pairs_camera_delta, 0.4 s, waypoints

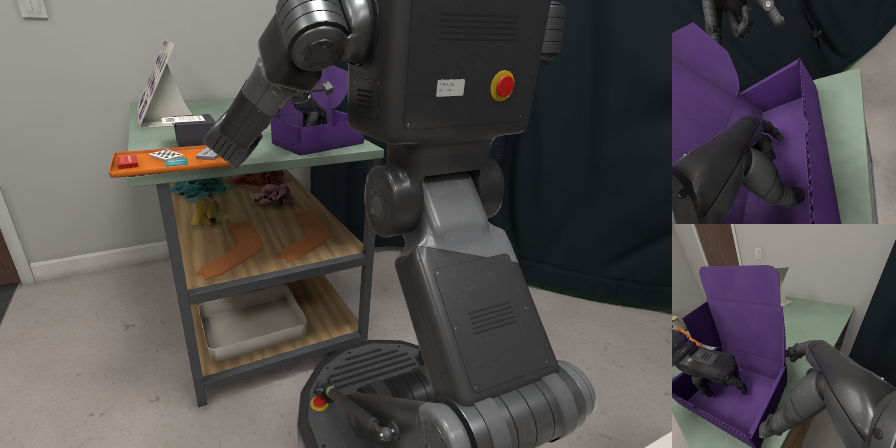R 71 -409 1247, -56 83 2, -66 -45 60, 96, tips 15 -12 123, 22 108 123, 6 107 125, -10 40 66, -21 39 59. L -61 -253 1209, -3 89 45, -47 38 -79, 54, tips 14 0 124, 15 -94 125, 6 -43 74, -10 -40 66, -21 -39 59. Base. Camera 1148, 2 -90 -44

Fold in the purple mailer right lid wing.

R: position x=-30 y=+17 z=-20 rotation rx=+10.8 ry=+0.4 rz=+1.5 thumb thumb_x=+0 thumb_y=+1 thumb_z=+0 index index_x=+3 index_y=-6 index_z=+2 middle middle_x=+0 middle_y=+0 middle_z=+0 ring ring_x=+0 ring_y=+0 ring_z=+0 little little_x=+0 little_y=+0 little_z=+0 | L: position x=-2 y=+15 z=+4 rotation rx=-0.2 ry=+0.0 rz=-0.2 grip=-15 thumb thumb_x=+1 thumb_y=-8 thumb_z=+1 index index_x=+1 index_y=+3 index_z=+1 middle middle_x=+0 middle_y=+0 middle_z=-1 ring ring_x=+0 ring_y=+0 ring_z=+0 little little_x=+0 little_y=+0 little_z=+0 | base forward=+0 left=+0 turn_left=+0.0
